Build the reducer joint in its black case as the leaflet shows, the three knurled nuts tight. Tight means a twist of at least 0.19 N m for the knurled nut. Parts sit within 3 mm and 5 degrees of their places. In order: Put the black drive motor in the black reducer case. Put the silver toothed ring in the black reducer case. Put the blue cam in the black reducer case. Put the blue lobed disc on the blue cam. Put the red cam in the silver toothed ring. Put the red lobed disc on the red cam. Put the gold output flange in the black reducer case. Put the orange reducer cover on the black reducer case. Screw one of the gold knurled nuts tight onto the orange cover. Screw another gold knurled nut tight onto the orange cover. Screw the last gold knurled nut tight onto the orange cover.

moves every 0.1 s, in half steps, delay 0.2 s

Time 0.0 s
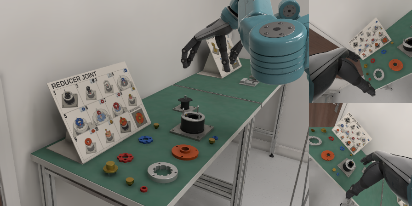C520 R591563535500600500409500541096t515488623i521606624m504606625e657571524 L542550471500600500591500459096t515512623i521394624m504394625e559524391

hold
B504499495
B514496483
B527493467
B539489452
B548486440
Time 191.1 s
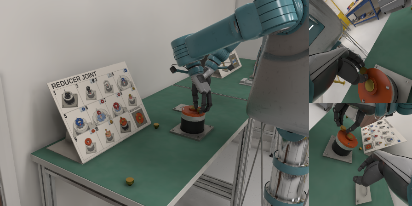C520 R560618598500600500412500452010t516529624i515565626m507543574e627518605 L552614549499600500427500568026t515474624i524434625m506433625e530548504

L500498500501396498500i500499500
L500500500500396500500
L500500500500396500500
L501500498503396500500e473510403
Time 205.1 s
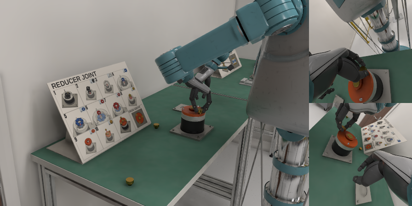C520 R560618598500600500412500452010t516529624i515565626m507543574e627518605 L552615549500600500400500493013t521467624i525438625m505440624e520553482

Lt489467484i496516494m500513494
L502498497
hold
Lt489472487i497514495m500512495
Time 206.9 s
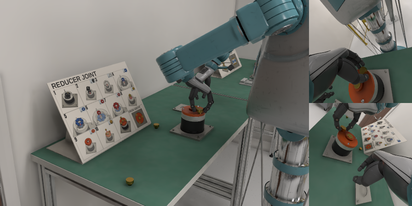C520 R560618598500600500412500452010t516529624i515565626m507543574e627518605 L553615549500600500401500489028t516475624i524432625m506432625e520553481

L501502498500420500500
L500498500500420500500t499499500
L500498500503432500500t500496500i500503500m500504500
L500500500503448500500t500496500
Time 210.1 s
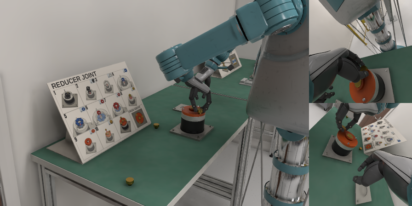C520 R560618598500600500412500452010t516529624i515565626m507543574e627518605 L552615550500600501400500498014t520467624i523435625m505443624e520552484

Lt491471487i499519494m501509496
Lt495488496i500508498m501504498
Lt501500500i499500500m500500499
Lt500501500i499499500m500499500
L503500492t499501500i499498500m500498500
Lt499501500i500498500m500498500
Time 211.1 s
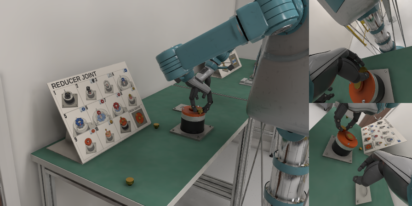C520 R560618598500600500412500452010t516529624i515565626m507543574e627518605 L553615549500600501400500499031t518476624i523428625m505432624e520552484

Li501501500
L500488500t499499500m501501500
L500474500
L499464502
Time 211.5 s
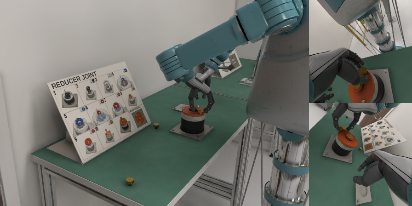C520 R560618598500600500412500452010t516529624i515565626m507543574e627518605 L553614549500600500400500499035t516478624i524428625m506428625e520552484

L499464502
L500474500
hold
L500498500
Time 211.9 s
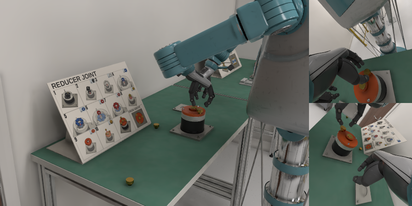C520 R560618598500600500412500452010t516529624i515565626m507543574e627518605 L552607549500600501400500499035t516478624i524428625m507429625e518549483

hold
hold
L499488502t499502500i500498500m500498500
L494478501499494502500
L479482505500484500500
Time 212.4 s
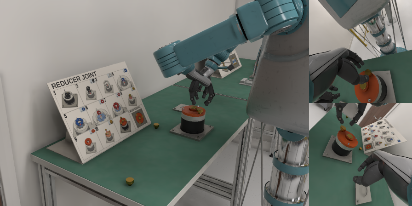C520 R560618598500600500412500452010t516529624i515565626m507543574e627518605 L552607549500600500400500499035t516478624i524428625m507428625e518549483

L464494509500472500500e488490482
L456506510500466500500e489494480
L455512512500462500500e492498477
L455516512500462500500
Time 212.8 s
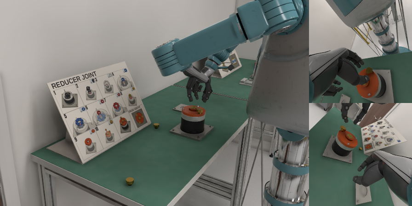C520 R560618598500600500412500452010t516529624i515565626m507543574e627518605 L547604550500600500401500485038t515480624i524426625m507427625e516547480

L452516513500462500500
L452518513500462500500
L452518513502462501500
L455516512502462501500
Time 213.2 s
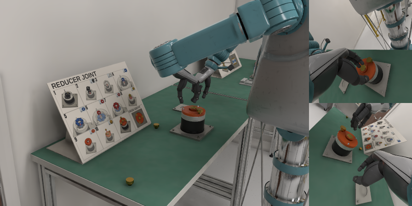C520 R560618598500600500412500452010t516529624i515565626m507543574e627518605 L536608553500600500411500455038t515480624i524426625m507427625e515548476

L453516511500462500500
L454516514500462500500
L454516514502462501500
L453516511502462501500
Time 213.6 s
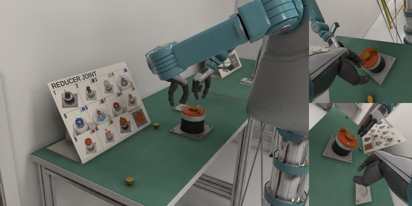C520 R560618598500600500412500452010t516529624i515565626m507543574e627518605 L526611556500600500427500432038t515480624i524426625m507427625e515549473

L453518511500462500500
L452520513500462500500
L454522514502462501500
L456530510502464501500
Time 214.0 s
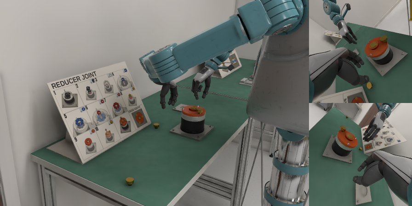C520 R560618598500600500412500452010t516529624i515565626m507543574e627518605 L516615559500600500449500414038t515480624i524426625m507427625e515550472

L460536511500466500500e506506509
L469542510499474502500
L477546508500482503500
L488548504502490501500
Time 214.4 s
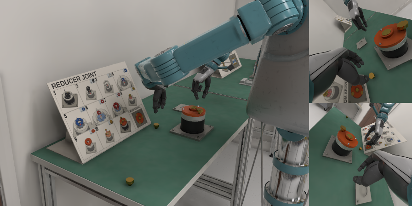C520 R560618598500600500412500452010t516529624i515565626m507543574e627518605 L508622561500600500471500404038t515480624i524426625m507427625e517552474

L494542501
L498526499500498500500
hold
hold
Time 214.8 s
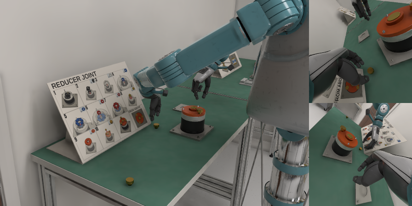C520 R560618598500600500412500452010t516529624i515565626m507543574e627518605 L506630562500600500475500403038t515480624i524426625m507427625e520556477

hold
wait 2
L502502501
L508510503
L515518506
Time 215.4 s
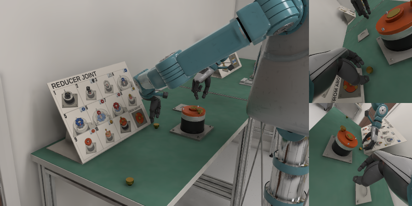C520 R560618598500600500412500452010t516529624i515565626m507543574e627518605 L506631562500600500476500403038t515480624i524426625m507427625e520556477

L514526505
L509532501
L504528501
L502520501
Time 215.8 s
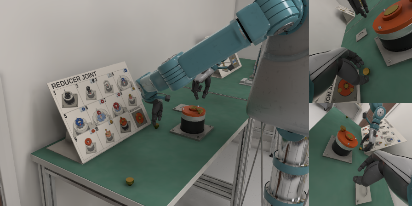C520 R560618598500600500412500452010t516529624i515565626m507543574e627518605 L508636562500600500476500403038t515480624i524426625m507427625e523558479

L500512500
hold
hold
Lt500497500i500503500m500503500
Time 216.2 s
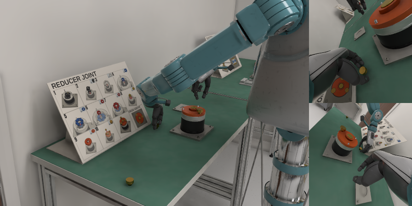C520 R560618598500600500412500452010t516529624i515565626m507543574e627518605 L509639562500600500476500403038t515480624i524426625m507427625e525559481

Lt500495500i500505500m500505500
Lt500495500i500505500m500505500
Lt500496500i500505500m500505500
Lt500496500i500505500m500505500
Lt500496500i500505500m500505500
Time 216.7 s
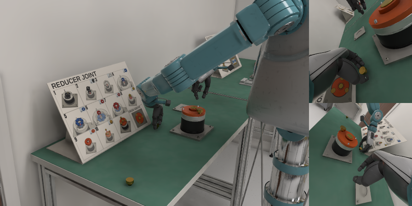C520 R560618598500600500412500452010t516529624i515565626m507543574e627518605 L509639562500600500476500403028t515475624i524431625m507432625e524559481

Lt500496500i500505500m500505500
Lt500496500i500505500m500505500
Lt500499500i500501500m500501500
Lt500496499i499501499m500502499
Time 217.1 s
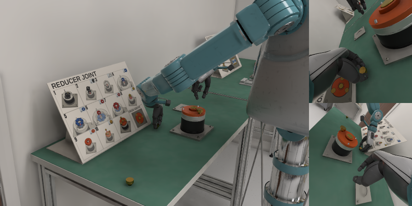C520 R560618598500600500412500452010t516529624i515565626m507543574e627518605 L509639562500600500476500403019t515472625i524438626m507437626e524559481

Lt501491498i499503499m500504498
Lt501489497i499505499
Lm499505498
Lt501489497i499506498m499506497
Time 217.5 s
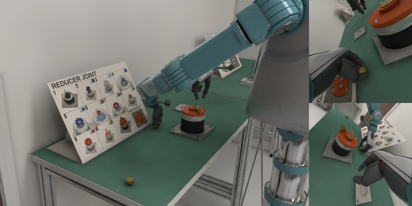C520 R560618598500600500412500452010t516529624i515565626m507543574e627518605 L509639562500600500476500403018t515470624i524437626m507437626e524559481

L500498500
L499492502t500490497m500506498
L499482502
L500472500
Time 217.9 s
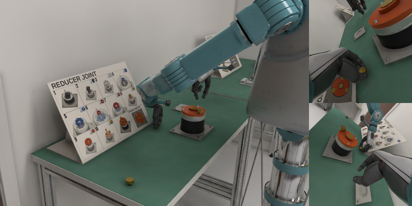C520 R560618598500600500412500452010t516529624i515565626m507543574e627518605 L509638562500600500476500403017t515470624i524438625m506438625e524559480

L501468498
L500470500
L502476501
L500486500
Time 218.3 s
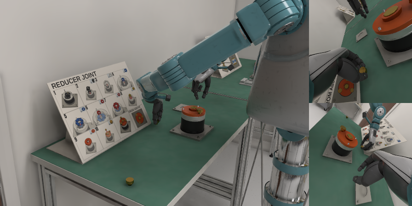C520 R560618598500600500412500452010t516529624i515565626m507543574e627518605 L509632562500600500476500403017t515470624i524438625m506438625e521557477

L500494500
hold
hold
hold
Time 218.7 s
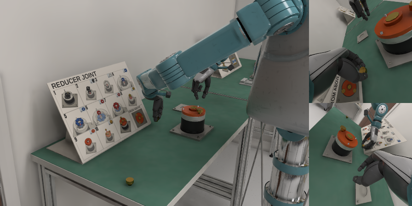C520 R560618598500600500412500452010t516529624i515565626m507543574e627518605 L509630562500600500476500403017t515470624i524438625m506438625e520556477

L503486500
L508472499e483482486
L530456496
L556446493
L573444490
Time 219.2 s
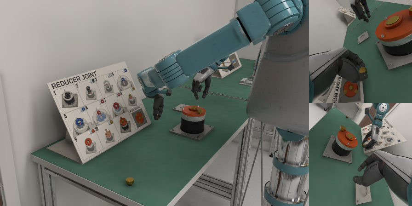C520 R560618598500600500412500452010t516529624i515565626m507543574e627518605 L510627562500600500476500403017t515470624i524438625m506438625e518553474

L579446489
L577452491
L571458494
L556472493
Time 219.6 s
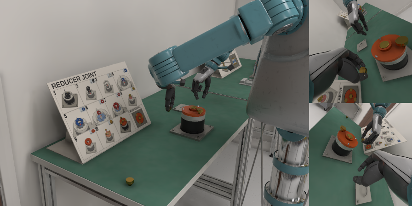C520 R560618598500600500412500452010t516529624i515565626m507543574e627518605 L525615560500600500476500403017t515470624i524438625m506438625e514550467

L540484496
L522500496
L511512498
L506512499
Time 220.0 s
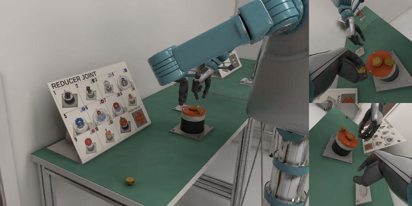C520 R560618598500600500412500452010t516529624i515565626m507543574e627518605 L536610559500600500476500403017t515470624i524438625m506438625e515551466

hold
hold
hold
hold
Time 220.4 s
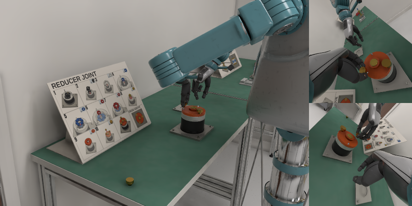C520 R560618598500600500412500452010t516529624i515565626m507543574e627518605 L537612559500600500476500403017t515470624i524438625m506438625e515551466

L499504502
L500508503
L502510501
L500510500
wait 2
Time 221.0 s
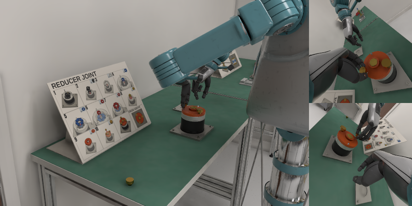C520 R560618598500600500412500452010t516529624i515565626m507543574e627518605 L537613559500600500476500403017t515470624i524438625m506438625e516552467

L500502500
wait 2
L500500500500520500500t500487497i499506499m500506498
L500502500499542502500t501482495i499508498m500509497
L500502500499562502500i499509497m500509496e490474535
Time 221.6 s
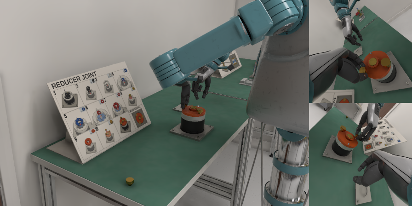C520 R560618598500600500412500452010t516529624i515565626m507543574e627518605 L537614559500600500474500403017t515470624i524438625m506438625e515552467

L500502500500578500500t501481494
L500502500498588499500m499509496
L500502500500594500500
L500502500500596500500
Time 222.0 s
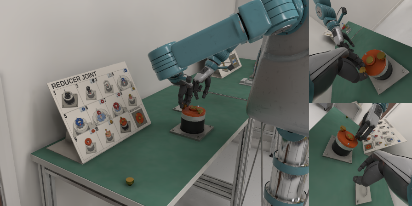C520 R560618598500600500412500452010t516529624i515565626m507543574e627518605 L537614559499600500426499432016t515470624i524439625m506438625e515548476

L500500500500596500500
L500500500500596500500
L500502503499596502500t501484495i499507498m500508497
L500500503499580502500t500493498i499503499m500503499
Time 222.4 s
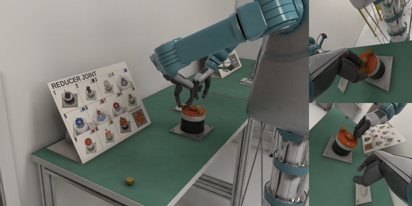C520 R560618598500600500412500452010t516529624i515565626m507543574e627518605 L537614559500600501401500487016t515470624i524439625m506438625e522547494

L502500501499560502500t500501500i500499500m500499500
L500500500499536502500t499501500
Lt499501500i500499500m500498500
L498502499t499502500i500498500m500497500
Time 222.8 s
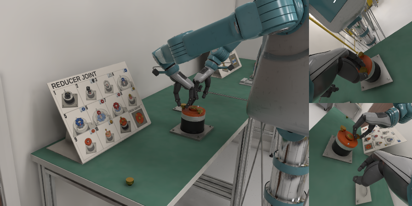C520 R560618598500600500412500452010t516529624i515565626m507543574e627518605 L537614559501600501407500538019t516472624i524437625m506438625e531544508

Lt499502500i500497500m500497500
Lt499502500
L500500500t500501500i500498500m500498500
hold
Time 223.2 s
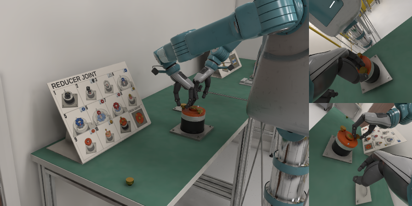C520 R560618598500600500412500452010t516529624i515565626m507543574e627518605 L537614559500600500409500541024t515474624i524435625m506434625e531544508

L500500500500482500500
L500500500500460500500e468504463
L498500499500430500500
L498500499500406500500
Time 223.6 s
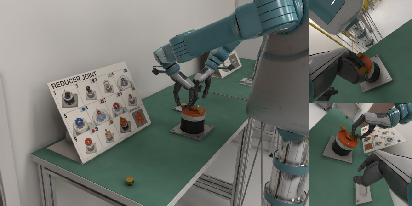C520 R560618598500600500412500452010t516529624i515565626m507543574e627518605 L537614559500600500404499528026t515474624i524433625m506433625e528544505

L500500497501394498500e445518388
L501498498501390498500
L500498500501394498500
L500500500501402498500
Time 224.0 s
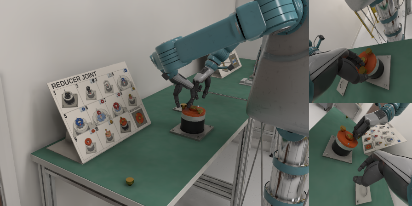C520 R560618598500600500412500452010t516529624i515565626m507543574e627518605 L537614559499600499415499448026t515474624i524433625m506433625e517547484

L503502500503408500500
L504500501503410500500e508534440
L503498500501408498500e530562448
L498500499500404500500
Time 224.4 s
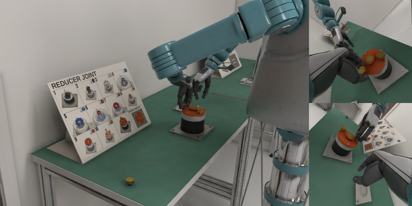C520 R560618598500600500412500452010t516529624i515565626m507543574e627518605 L537614559499600499458499409026t515474624i524433625m506433625e515550469

L499498502502400501500
L500498503502396501500
L499500502502392501500
L497500500500390503500
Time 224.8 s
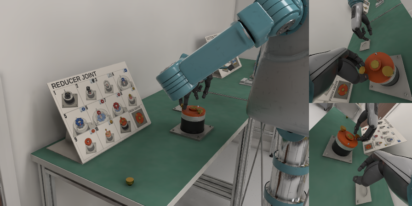C520 R560618598500600500412500452010t516529624i515565626m507543574e627518605 L537614559501600500528500404026t515474624i524433625m506433625e524563465

L500500500499388502500
L500502500499388502500
L501502498499388502500e580524584
L501500498497388500500
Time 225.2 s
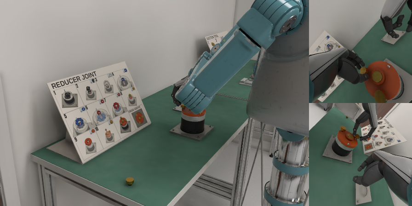C520 R560618598500600500412500452010t516529624i515565626m507543574e627518605 L537613559500600501588500453026t515474624i524433625m506433625e540575476

L502500501497390500500t500498500i500502500m500502500
L503500502497408500500t500499500i500505500m500505500e601504579
L503500500497432500500i500505500e609504560
L506504495496460499500t500497500i499501500m501500500
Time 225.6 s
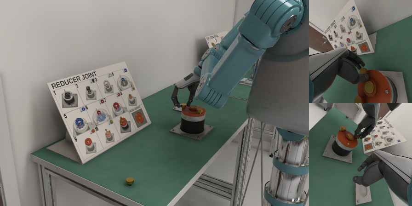C520 R560618598500600500412500452010t516529624i515565626m507543574e627518605 L536613560500600502596500527024t515474625i524435626m506435625e558576493

L506504495t500490498i499503499m500502499
L504502498497514500500t501484496i499505498m500506497
L501502498500542500500t501484496i499507498m499507497e464512465
L500502497500570500500t501484495i499508497m500507497e432514437
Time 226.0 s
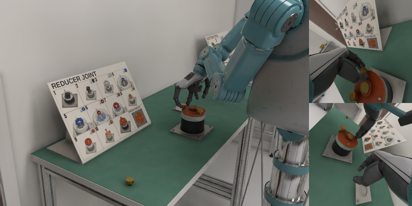C520 R560618598500600500412500452010t516529624i515565626m507543574e627518605 L537613559499600500593500536018t516470624i524438625m506437625e566576497

L500502497498594499500t500484495m500508497
L500502497498608499500m500507497
L500502497498612499500
L500502497498612499500
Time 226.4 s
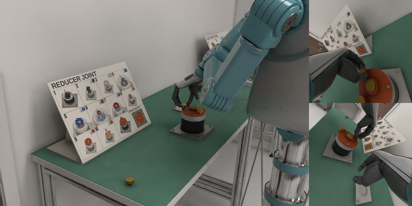C520 R560618598500600500412500452010t516529624i515565626m507543574e627518605 L537613559500600501598501479017t516470624i524439625m506437625e552579482

L498502499498610499500
L498502499500610500500
L498502499500612500500
L498502499498612499500
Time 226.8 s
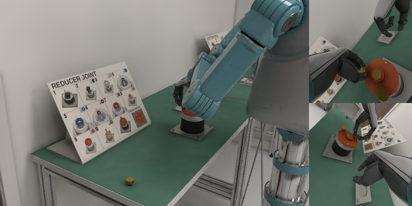C520 R560618598500600500412500452010t516529624i515565626m507543574e627518605 L537614559499600500553500415017t516470624i524439625m506437625e536574467

L498502499500610497500
L498502499500608497500
L496502499501604498500
L497502500501602498500
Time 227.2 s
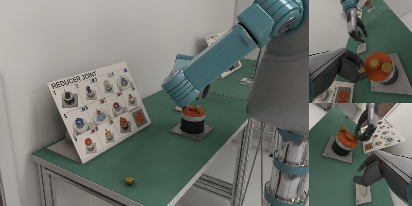C520 R560618598500600500412500452010t516529624i515565626m507543574e627518605 L537614559499600499467499406017t516469624i524439624m506437625e522561465

L497502500498602499500
L499502502498606499500
L499502502501610498500
L499502502501612498500
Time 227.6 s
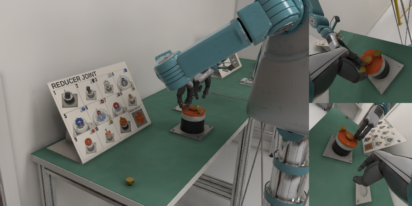C520 R560618598500600500412500452010t516529624i515565626m507543574e627518605 L537614559499600500417499445017t516469624i524439624m506437625e520555479

L500500503498612499500
L500500503497600500500t499492498i499503499m500504499
L502500501500578500500t500499500i500500501m500501500
L502500501500550500500t500501500i500499500m500499500
